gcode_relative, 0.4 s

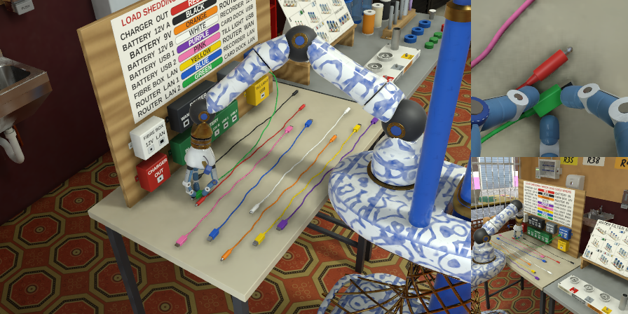R 547 299 21, 1 24 -97, 91 40 11, 22, tips 0 -19 147, 17 10 146, -16 9 146. Base. Camera -273 1089 975, 52 -61 -60, -80 -60 -8

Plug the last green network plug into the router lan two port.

G91 G1 X0.3 Y5.2 Z-3.6 A2.5 B-0.4 C0.0 S22.7
M100 (index) -1.3 -0.1 -0.1
